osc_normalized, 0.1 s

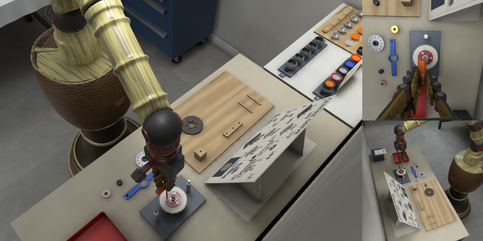R 666 -246 209, 1 -1 -100, 100 -9 1, 15. Base. Camera 908 -507 1039, -34 45 -83, 79 61 1

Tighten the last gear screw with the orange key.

[0.004, 0.000, 0.003, -0.002, 0.003, 0.303, 1.00, 0.000, 0.000, 0.000]
